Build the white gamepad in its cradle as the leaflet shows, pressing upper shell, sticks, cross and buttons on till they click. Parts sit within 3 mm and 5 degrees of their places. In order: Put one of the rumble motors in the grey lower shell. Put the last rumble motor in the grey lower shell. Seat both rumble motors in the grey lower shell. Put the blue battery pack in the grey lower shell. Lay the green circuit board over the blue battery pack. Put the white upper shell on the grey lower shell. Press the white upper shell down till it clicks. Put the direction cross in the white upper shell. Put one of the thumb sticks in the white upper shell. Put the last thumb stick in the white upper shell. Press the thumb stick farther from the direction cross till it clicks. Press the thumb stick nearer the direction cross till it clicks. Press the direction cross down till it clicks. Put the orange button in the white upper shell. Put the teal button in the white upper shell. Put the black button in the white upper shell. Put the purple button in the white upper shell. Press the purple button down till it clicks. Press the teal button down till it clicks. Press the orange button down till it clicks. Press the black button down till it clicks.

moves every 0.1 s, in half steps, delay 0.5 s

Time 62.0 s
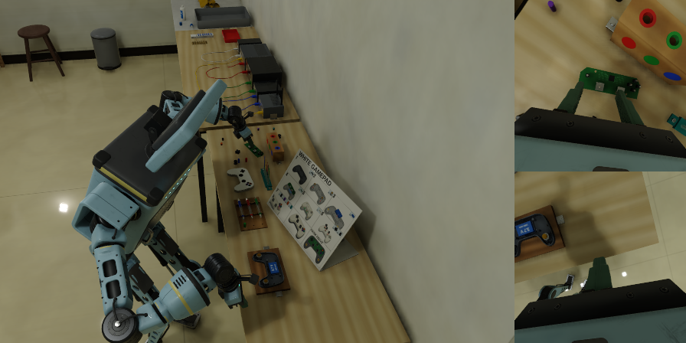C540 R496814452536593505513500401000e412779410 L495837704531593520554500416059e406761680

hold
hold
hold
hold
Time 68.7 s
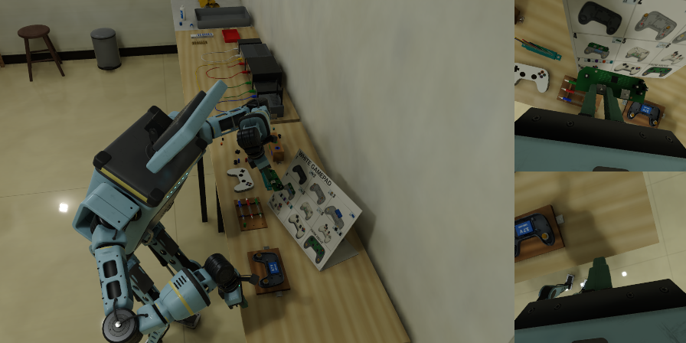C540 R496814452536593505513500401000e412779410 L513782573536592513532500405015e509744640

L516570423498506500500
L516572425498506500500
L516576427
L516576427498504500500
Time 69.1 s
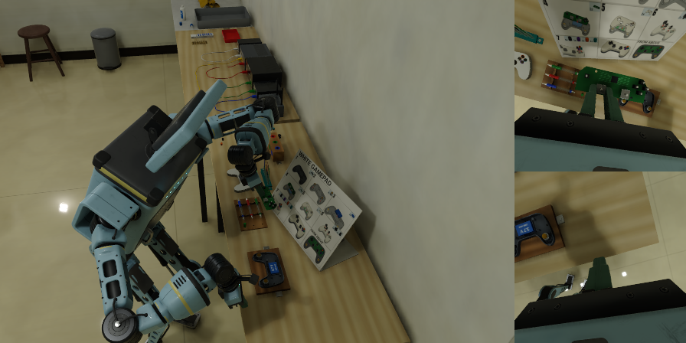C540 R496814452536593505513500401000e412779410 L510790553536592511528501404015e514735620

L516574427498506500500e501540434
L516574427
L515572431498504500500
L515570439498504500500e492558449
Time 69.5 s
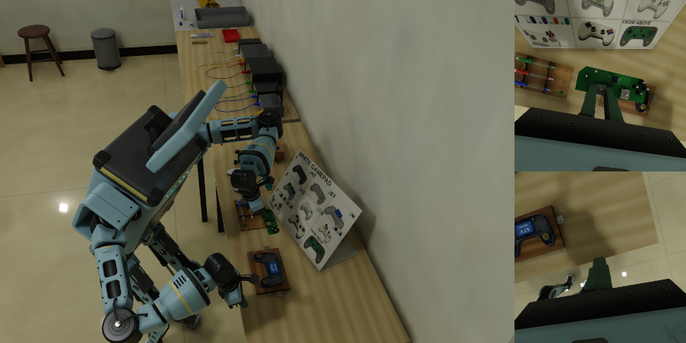C540 R496814452536593505513500401000e412779410 L513805537536593510525501403015e518743603

L511558457500504500500
L506544478
L502526494
hold
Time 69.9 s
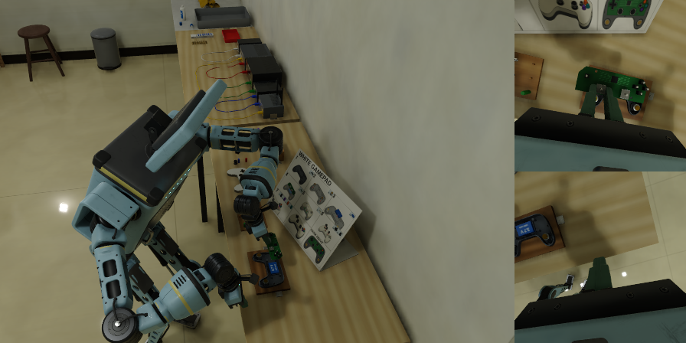C540 R496814452536593505513500401000e412779410 L516822521537593509522500402015e517752588

hold
hold
hold
hold
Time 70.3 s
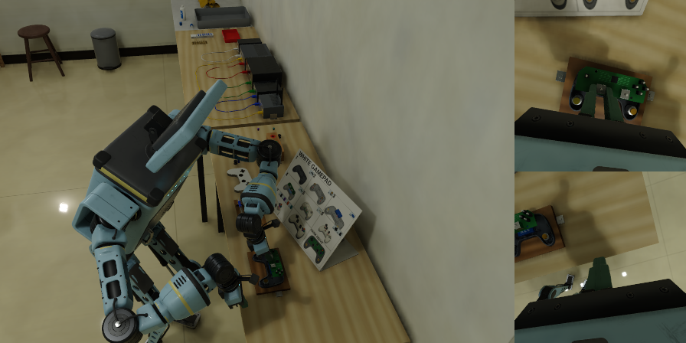C540 R496814452536593505513500401000e412779410 L518831515537592508520500402015e516760582

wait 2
L496508500
L492514497500498500500
L494518498
L500516500
L500510500
L500504500
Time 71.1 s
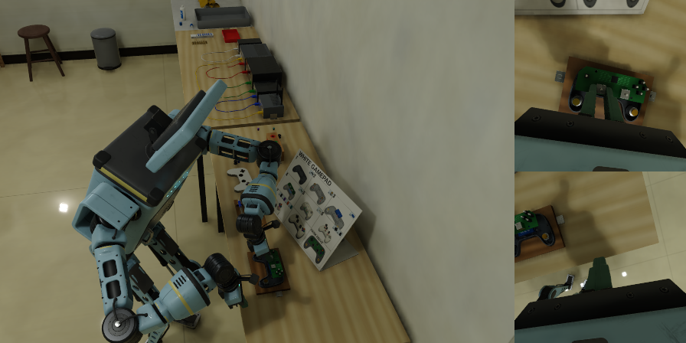C540 R496814452536593505513500401000e412779410 L518832515537593508520500402015e516760583

L498502500
L500502500
L500506500
L500508500
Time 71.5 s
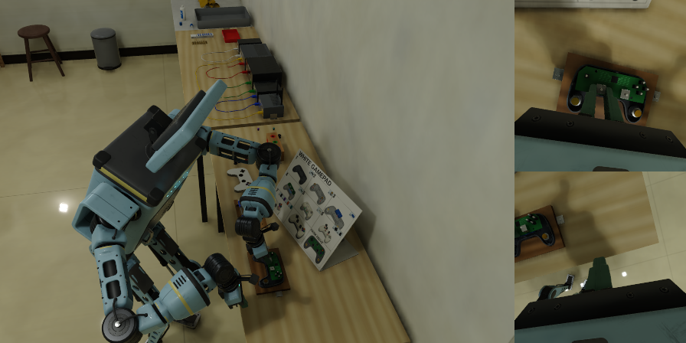C540 R496814452536593505513500401000e412779410 L517835515537593508521500402015e515762582

L500508500
L500508500
L500506500
hold
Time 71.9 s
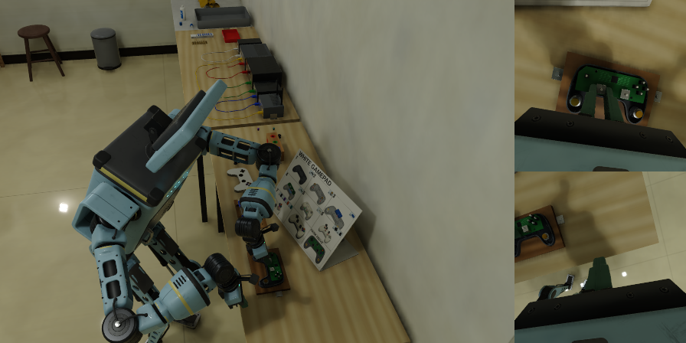C540 R496814452536593505513500401000e412779410 L517836515537593508521500402015e515763582

hold
hold
hold
hold
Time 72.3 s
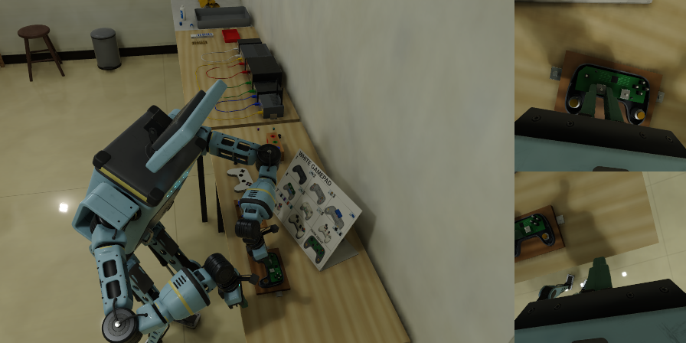C540 R496814452536593505513500401000e412779410 L517838515537593508521500402015e515764581

hold
L500500500498500502511
hold
hold
L500500500
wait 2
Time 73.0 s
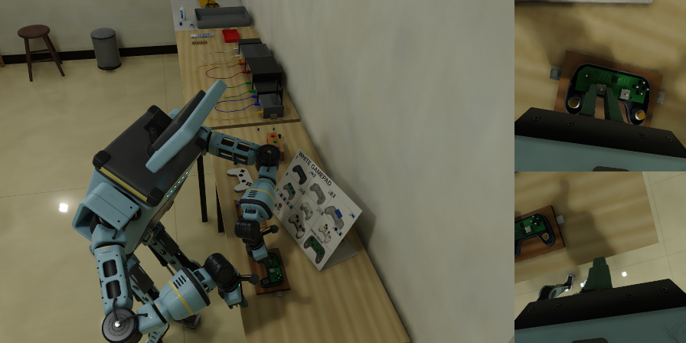C540 R496814452536593505513500401000e412779410 L517838515537592508521500402015e515764582

L500494500
L500480500
L499462514500504500500
L493448536502512500500
L487442557502520500500
L486438575500524500500e511452585
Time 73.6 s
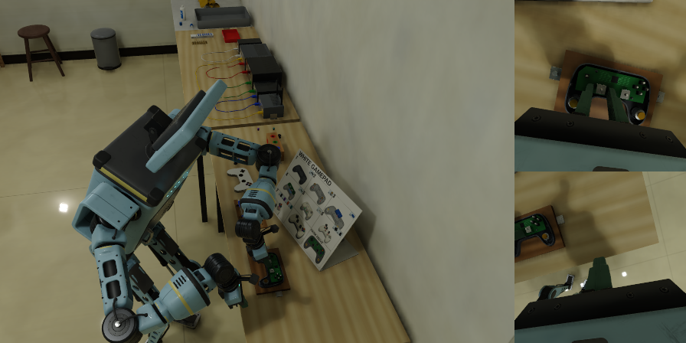C540 R496814452536593505513500401000e412779410 L517838515536593507521500402026e515764582

L485442585500526500500e506452599
L483446587500528500500e498458602
L483452589502530500500
L483458593502532500500
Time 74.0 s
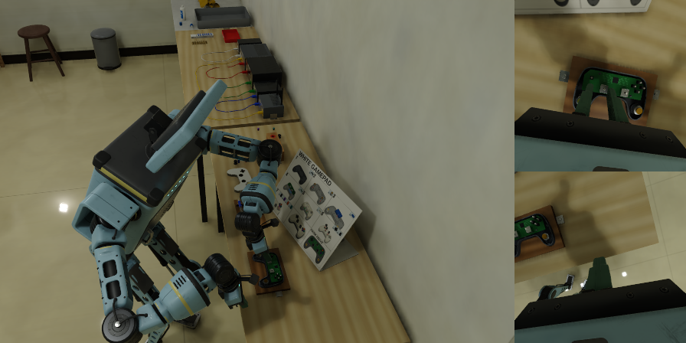C540 R496814452536593505513500401000e412779410 L516828520537593506514500401026e518757591

L499470590502532502500
L530480581502534500500
L548488576502534500500e446496622
Re502502500 L550496584502532500500e432502621
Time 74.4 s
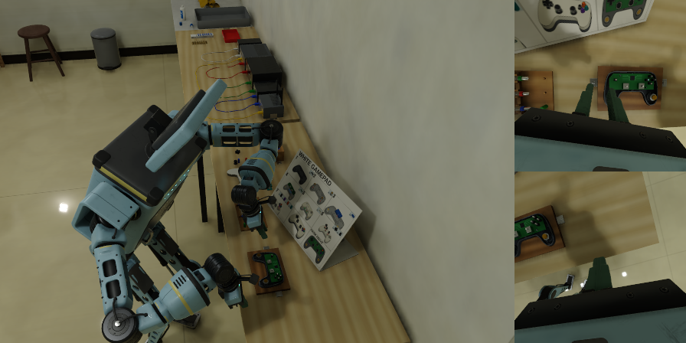C540 R496814452536593505513500401000e412779410 L512816538537593497494500400026e517748614

L543500596500530500500e418512622
L530502601502528500500
L520496602502526498500
L508502605502524500500
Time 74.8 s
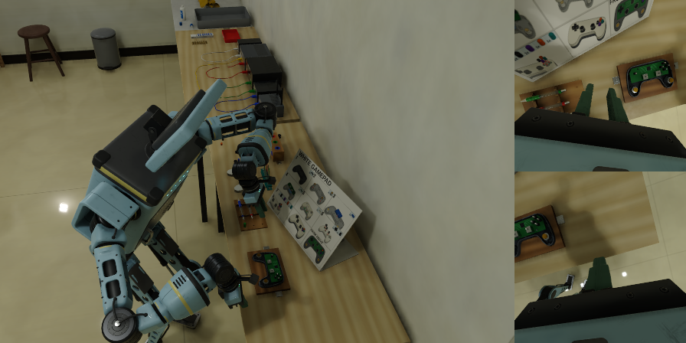C540 R496814453536593505513500401000e412778410 L515810557535593489469500405026e508746641

L498502606502522500500
L488502605502522500500
L476506602502522500500
L466510600502522500500e374534542
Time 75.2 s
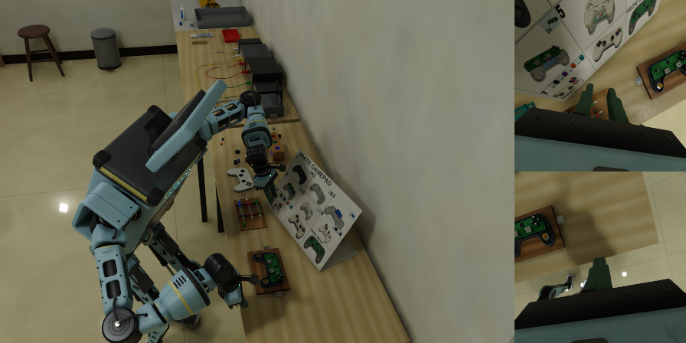C540 R496814453536593505513500401000e412779410 L523809578531593482448500414026e489750666

L454516597502524500500
L445524590502524500500
L437532581502524500500
L434540571502526500500e388514497
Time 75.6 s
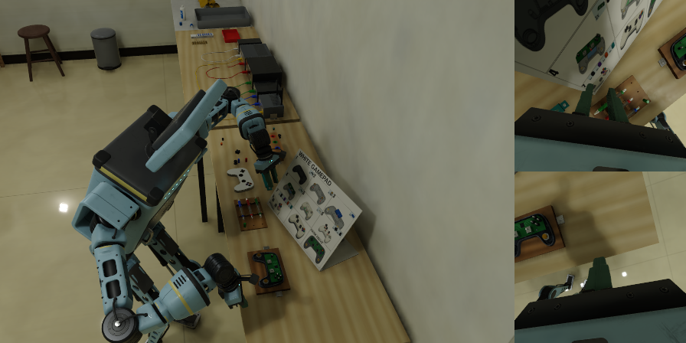C540 R496814453536593505513500401000e412779410 L521810601527594477435500424026e463755681

L427550560502528500500e396514492
L424556548502528500500e407502487
L434558549502528500500e423498486
L457554559502526500500e451500488
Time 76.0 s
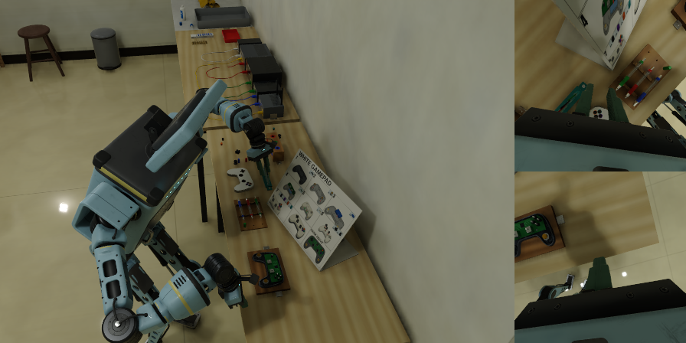C540 R496814453536593505513500401000e412779410 L510814621522594473422500437026e435761685

L479544557502522500500e478498494
L491530541502514502500e492498499
L496516524502508500500e496500500
hold
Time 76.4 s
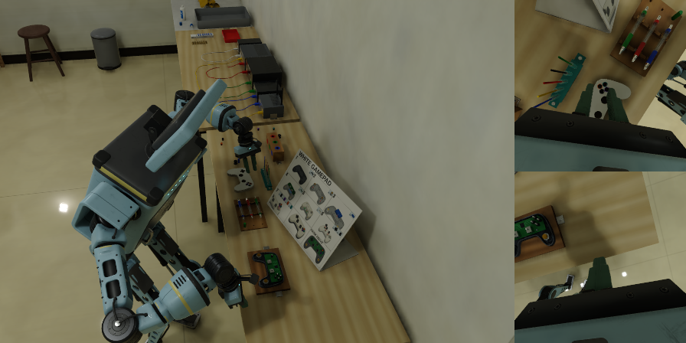C540 R496814452536593505513500401000e412779410 L494825634516594469411500455026e414762682

hold
hold
L500500500
hold
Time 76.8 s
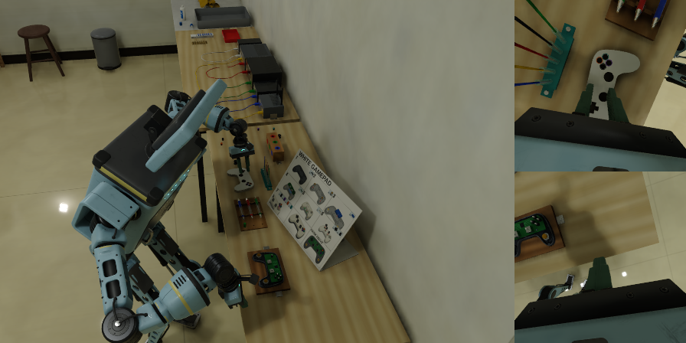C540 R496814452536593505513500401000e412778410 L489833644511594467406500467026e411762682

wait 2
L500500500500500500540
L500500500500500500540
L500500500500500500540
L500500500500500500529
hold
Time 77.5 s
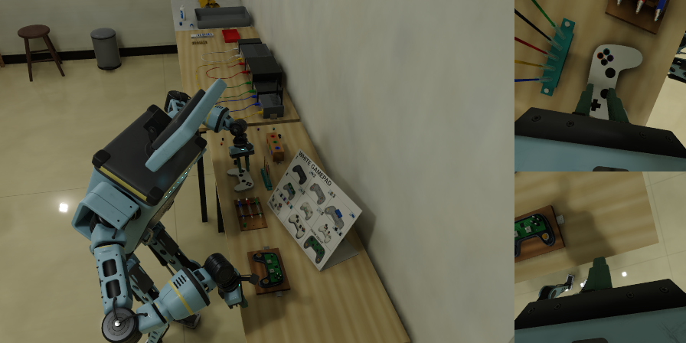C540 R496814452536593505513500401000e412778410 L489833644511594468405500468026e411762682

hold
hold
hold
L500504498
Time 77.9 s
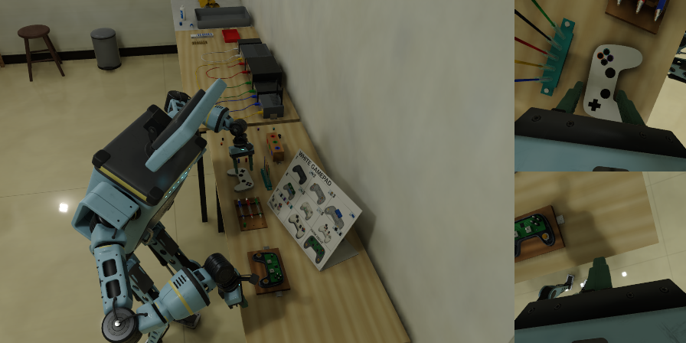C540 R496814452536593505513500401000e412778410 L489833644511594468405500468076e411762682

L500510496
L503520492
L503530486
L503532484e516510503
L501524490e512512501
L500514494
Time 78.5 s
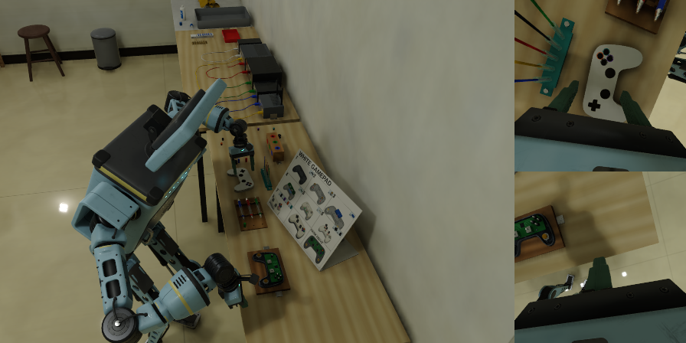C540 R496814452536593505513500401000e412778410 L489835644511594468405500468076e412762682

hold
hold
hold
hold
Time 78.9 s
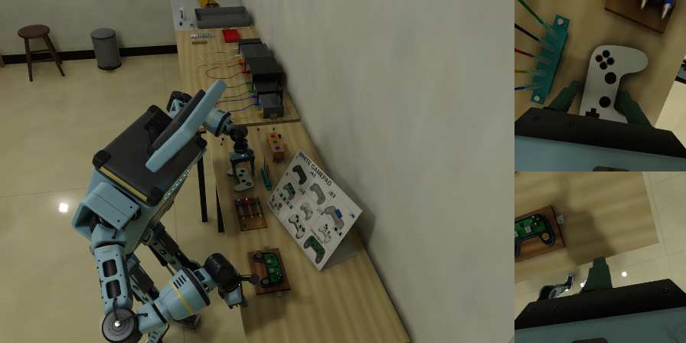C540 R496814453535593505513500401000e412779410 L490841641511594468405500468076e415764682

hold
hold
hold
L500500500500502500476
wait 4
L500500500500498502492
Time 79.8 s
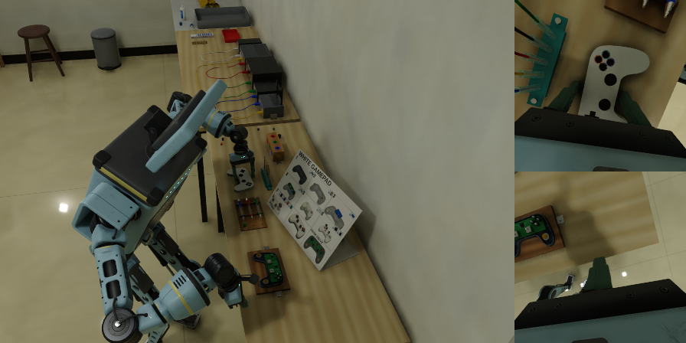C540 R496814452536593505513500401000e412779410 L490841641511594468405500468075e415764682

L500494500
L500482500500500500500
L501466484
L505450458500502500500e508496503
L517444439e532500507
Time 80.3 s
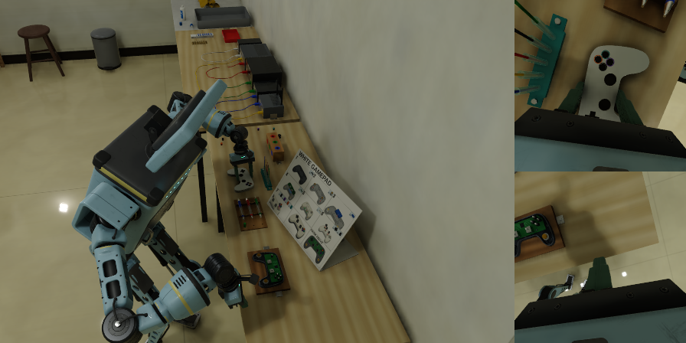C540 R496814452536593505513500401000e412779410 L490841641511594468405501469057e415764682

L536444431500502500500e561500513
L548452424498504500500e587500513
L557464418e608498508
L553476414498502500500
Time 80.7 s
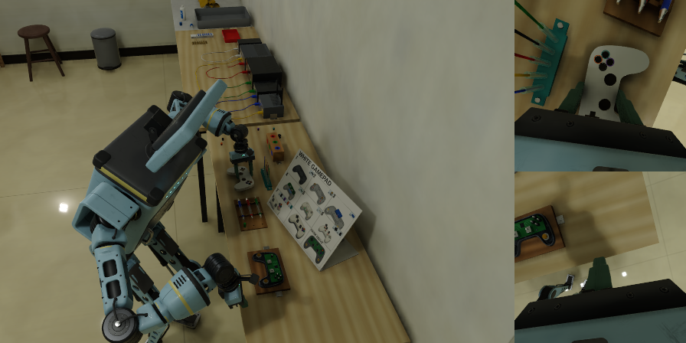C540 R496814453536593505513500401000e412779410 L490836639511594468405500468057e415763683

L547484407500504500500
L538492401
L530496398498502500500
L520498395
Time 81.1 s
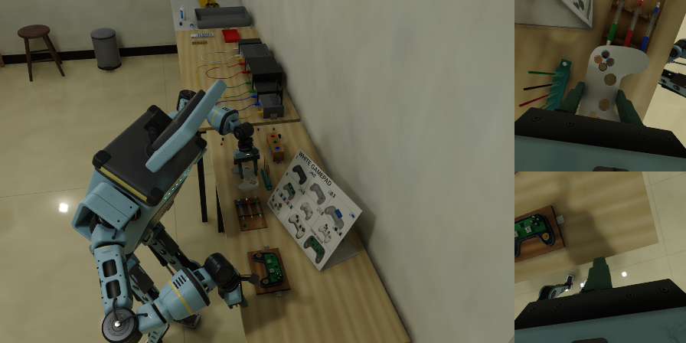C540 R496814452536593505513500401000e412779410 L498825623510594467404500470057e434763685

L510500394498502500500
L502500394
L494498393500504500500e608476426
L484498394e601472418
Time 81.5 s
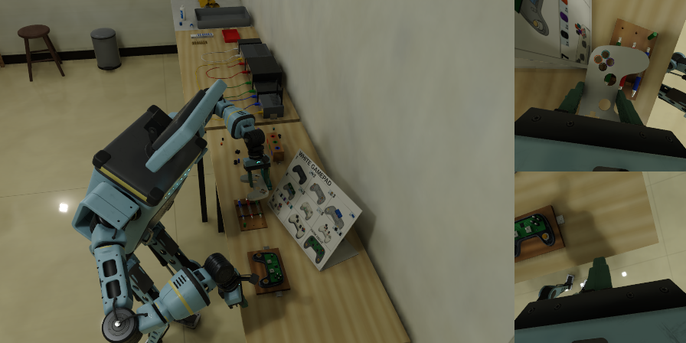C540 R496814452535593505513500401000e412779410 L507822605509594468404500472057e455759683

L476498398498502500500e589476409
L470500397498502500500
L470500399500504500500
L480498398
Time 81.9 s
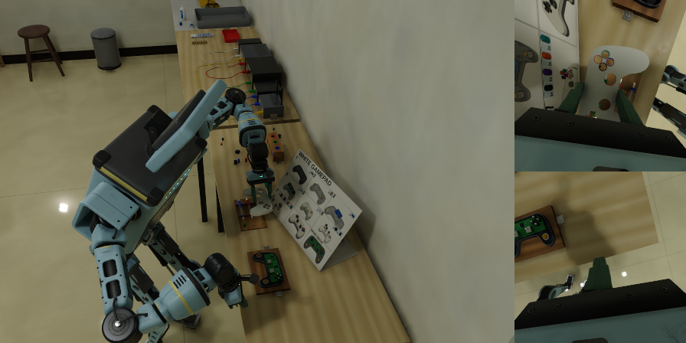C540 R496814452535593505513500401000e412779410 L510822579509594467404500474057e487752667

L498498398498502500500
L510502396498504502500e541496393
L514504397e532494396
L514514403498502500500
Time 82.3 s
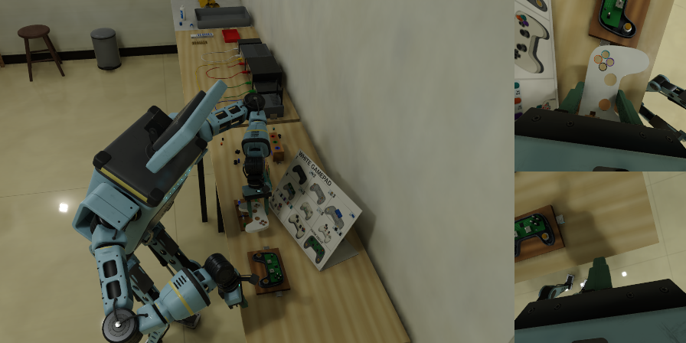C540 R496814453535593505513500401000e412779410 L505822556508594467403500476057e506748645

L513528415
L511534441500502498500
L506532474
L502524494
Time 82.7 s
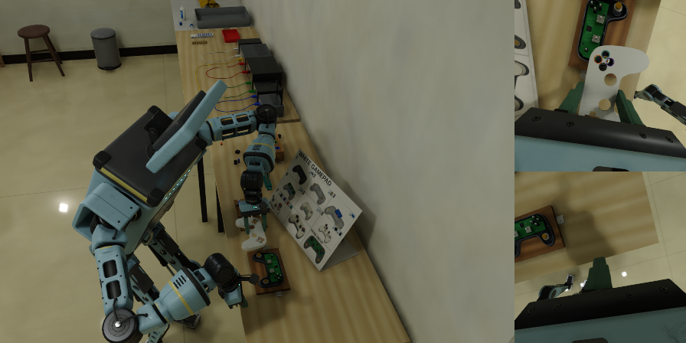C540 R496814452536593505513500401000e412779410 L505822534507594467402500478057e516747621

hold
L500502502
hold
hold
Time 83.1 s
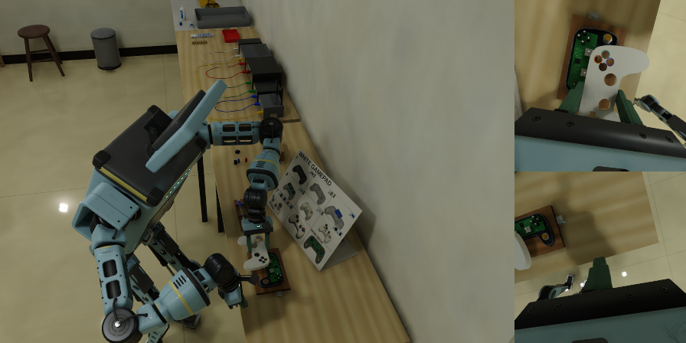C540 R496814452535593505513500401000e412779410 L507828518507594467402500480057e518752607

hold
hold
hold
L512500495
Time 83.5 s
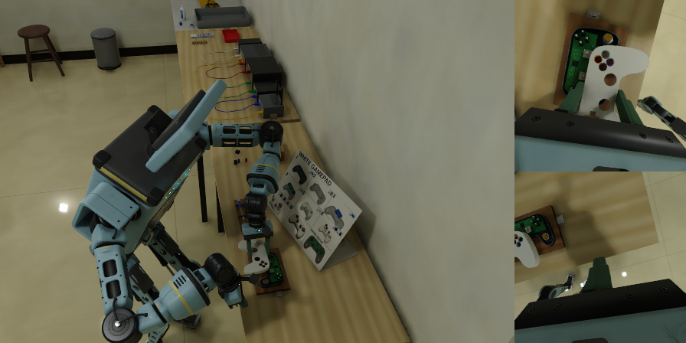C540 R496814452536593505513500401000e412779410 L507831518507594467402501480057e518753607

L527502486
L546504476e501498484
L561506469e500500472
L554514472e500508476
L536522481498500500500
L515520493
L504510498
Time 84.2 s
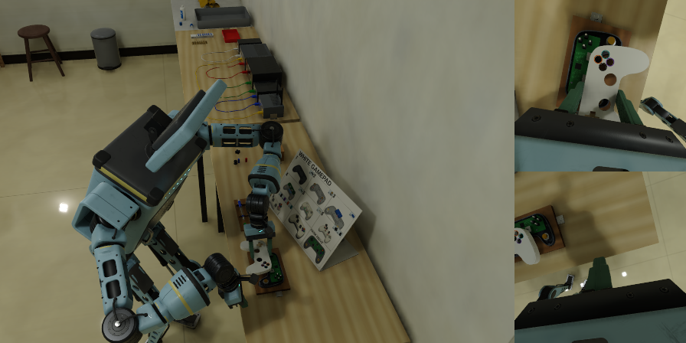C540 R496814452536593505513500401000e412779410 L511831516507594467402500480057e518753605

L500506500
L500504500
L500506500
L500508500
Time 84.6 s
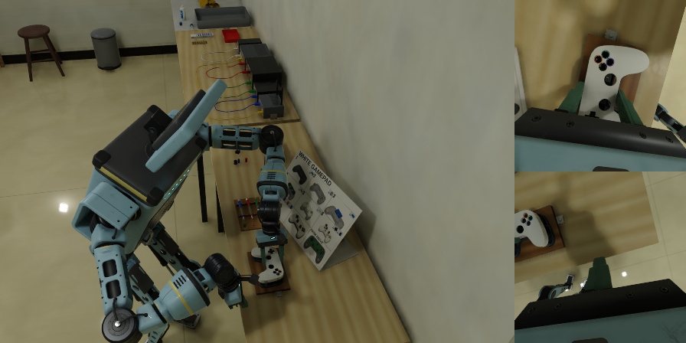C540 R496814452535593505513500401000e412779410 L521835510507594466402500480057e518756601

L500510500
L500508500
L500506502
hold
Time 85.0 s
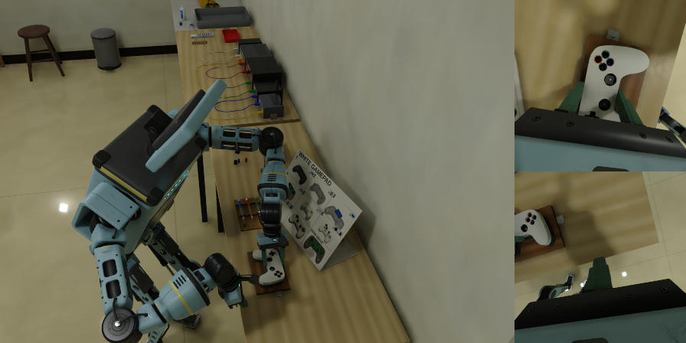C540 R496814452536593505513500401000e412779410 L522836510507594466402500480057e518756601

hold
R500500500 L500504500500500502511
L500500500
hold
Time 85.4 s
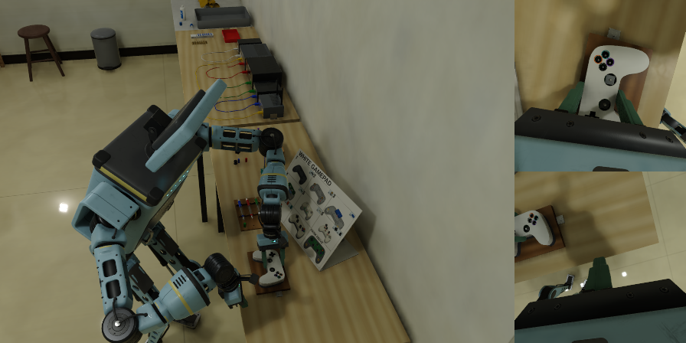C540 R496814452536593505513500401000e412779410 L522837510508594466402501480057e518757600

L500498500
L500488500
L500480502
L500476502
L500476500
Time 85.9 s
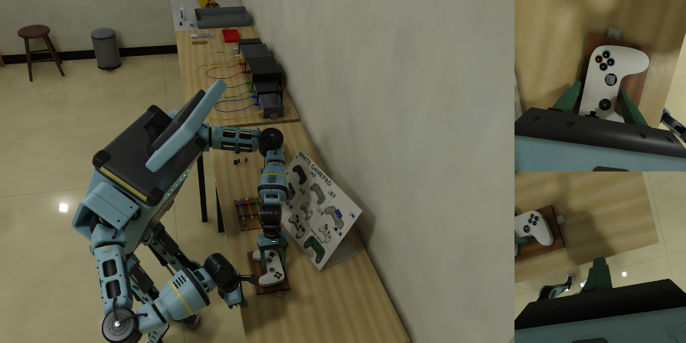C540 R496814452535593505513500401000e412779410 L522837510507594467402500480068e518757600

L500484498
hold
hold
hold
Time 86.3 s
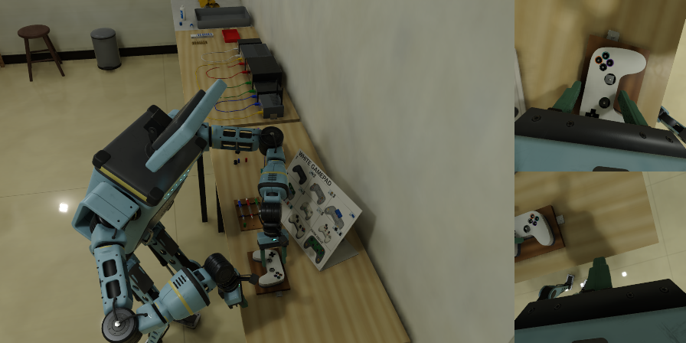C540 R496814452536593505513500401000e412779410 L522834511507594466402500480068e518756601

L500502500514500501460
L500504500526500504460
L498504498530500506460
L500504498530500506460
L500502500530500506463
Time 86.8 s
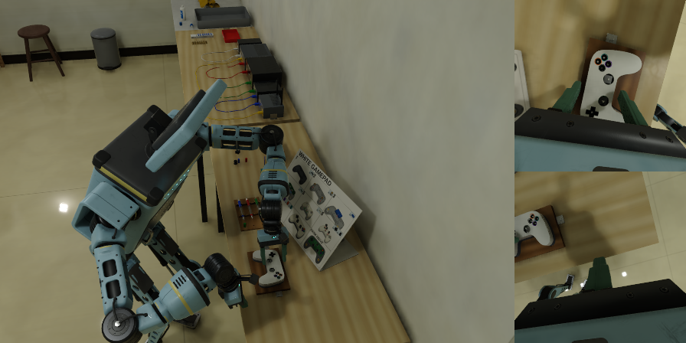C540 R496814452536593505513500401000e412779410 L522832510507594466402500480068e518755602

L498502500528500506500
L498506498518500503500
L500510500
L500518502
